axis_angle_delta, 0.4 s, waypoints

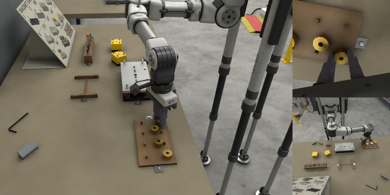R 556 378 26, 0 0 -100, 39 -92 0, 26. Base. Camera 688 1062 608, -10 -81 -58, -99 11 2

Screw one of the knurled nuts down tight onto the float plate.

position: 0.1 -0.2 2.3; gripper: 0.1
base: 0.0 0.0 0.0
